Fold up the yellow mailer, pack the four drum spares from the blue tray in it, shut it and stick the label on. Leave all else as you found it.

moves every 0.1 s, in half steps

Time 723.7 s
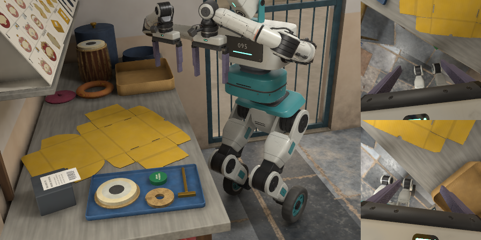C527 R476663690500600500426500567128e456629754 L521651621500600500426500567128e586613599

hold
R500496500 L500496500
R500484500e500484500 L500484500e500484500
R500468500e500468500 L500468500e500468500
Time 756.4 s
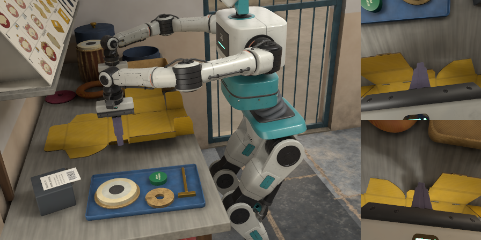C527 R416691673500600497599500516000e475620721 L433691573499600502402500483000e499613537

R509466456485498497500 L493466545517500502500
R511462443 L491462553510500501500
R512472440 L490470559
R511494439495500498500 L489494561503500501500e481492539
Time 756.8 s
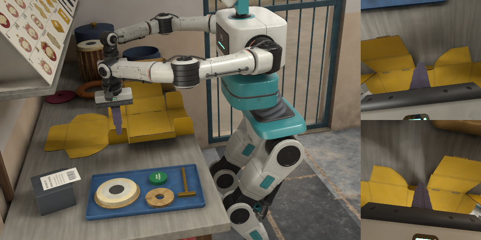C527 R418684661502600490598500517000e473618718 L431684585499600509401500483000e497611541

R511516439489500497500 L489518561510500501500
R510534444485500497500 L489534557515500503500
R508542449483500498500 L490542552518500504500
R509546458485500497500 L491544542516500505500
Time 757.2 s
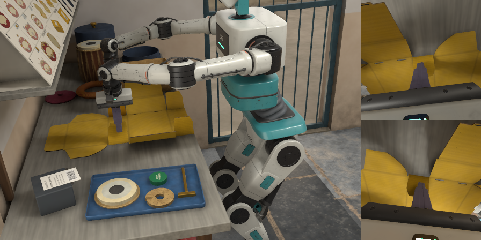C527 R421690649504598481598500517000e473623714 L429690597497598519401501483000e495616546

R506544467485500497500 L493544532515500503500
R503542477485500497500 L496542521514500504500
R502538487487500498500 L498538513514500504500
R500524496493500499500 L498524505
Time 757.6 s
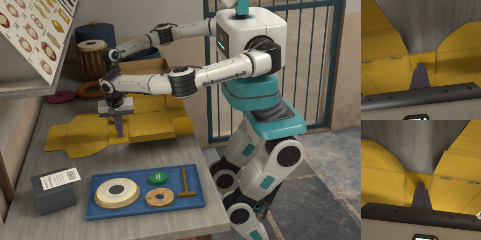C527 R422699643506595470598500518000e473630714 L428699603495595530401500483000e495623545

R501504497 L501504502
R504470500503500501500e498476505 L504466502497500499500
R510428501507500501500 L510426501495500498500
R515414503507500501500 L525414504493500499500
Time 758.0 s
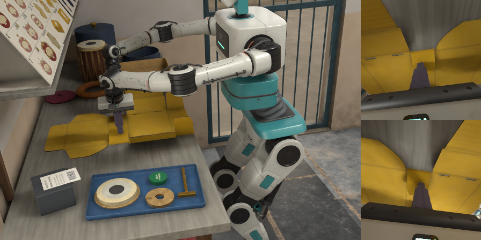C527 R422692643505596471598500517000e473625715 L429692603495596529401500483000e496618544

R521434504505500502500 L545432507495500498500
R526462506 L566460511
R532484507 L587482515
R535494505 L598492518
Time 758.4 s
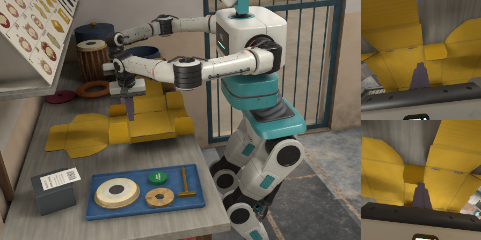C527 R428682644504596474599501517000e474620719 L443681605495596526401499483000e500611535

R535496505499500498500 L599492520
R536496507 L598494518
R535496505 L598494518e526482469
R535494505 L599494520
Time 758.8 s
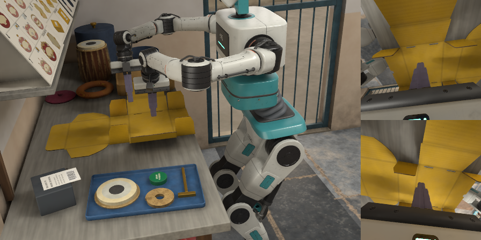C527 R436681646504596473599500517000e476620725 L465680609495596526401499483000e507608527

R535494505499500498500 L598492518502500499500
R535496505 L599492520
R535496505 L592494517
R521498504 L556498510
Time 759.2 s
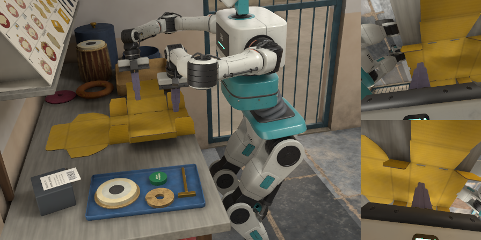C527 R444680647505596473599500517000e479620730 L487678613494596527402499483000e510606523

R505500502 L518500504
hold
hold
R525514500507500501540 L536498495489502497500
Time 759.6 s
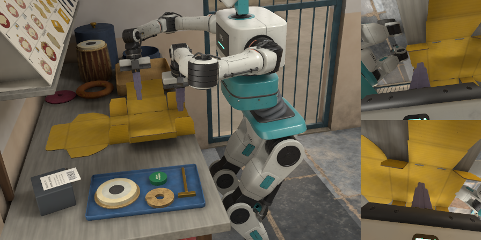C527 R445680647505596473599500517000e479620730 L489678614495596527401499483000e511606523

R547530501515500503540 L573496491479502496500
R554534502518502504540 L578498488476502495500e479464532
R553534500518502504540 L565508484476502495500e477468536
R538538499518500504540 L540526482482502496500
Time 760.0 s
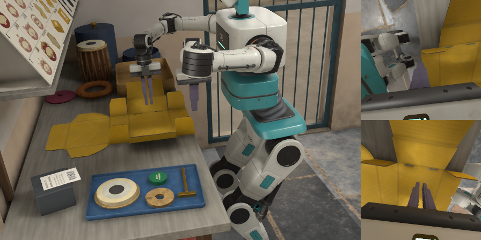C527 R456687647502599485599500516021e478620728 L505678611498599511401500484000e506599529

R522544499520500503540e485502465 L519540480486500496500
R502550496517502502540e484506461 L509544479489500497500
R487552494514500501536 L502542478490500499500
R491548496509500500500 L489526485493500499500
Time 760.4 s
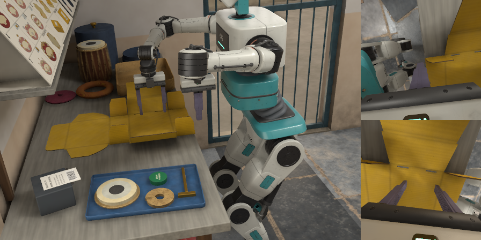C527 R458696646501600497599500516090e474622720 L507686607499600502401500485000e503602532

R497538499503500501500 L477504492497500499500
R500528500 L473484497
R500530500 L470472496
R501532502 L462468494
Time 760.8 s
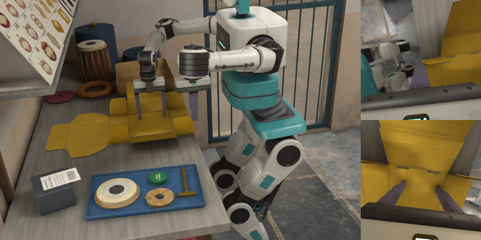C527 R457701646500600500599500516096e474624719 L502685605500600500401500485000e504601531

L452468493
L445474492
L439478491
L435486491
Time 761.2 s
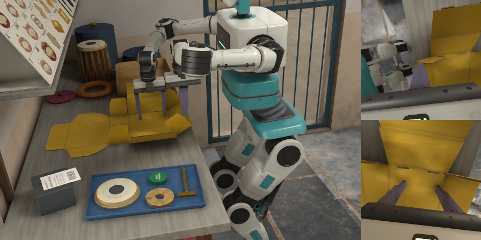C527 R457701646500600500599500516096e474624718 L492679603501600500401501485000e506599530

L435496491e499494503
L437504490e496502505
L439512489e492512507
L447518491e492512507
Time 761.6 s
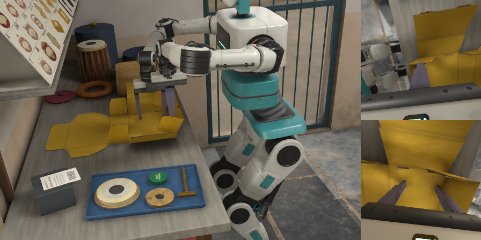C527 R457701646500600500599500516096e474624718 L480678601500600500401500485000e504600532

L454524492e492510509
L465526495
L472522495
L449496492
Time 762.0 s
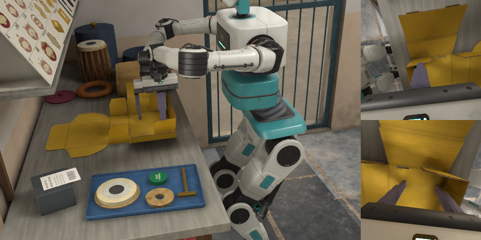C527 R457701646500600500599500516096e474624718 L472681600500600500401500485000e503602533

L420470488
L402468485500500504500
L394484484499500510500
L391496482498500513500
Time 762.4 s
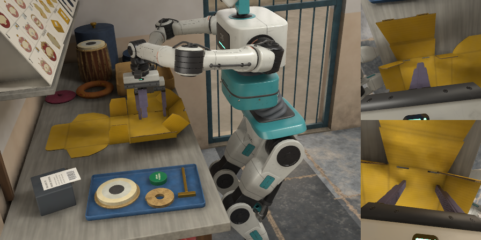C527 R457701646500600500599500516096e474624718 L452676597497600500401497485000e500602538

L388500481496500514500
L386502482496500514500
L387504484497500515500
L387504484497500515500
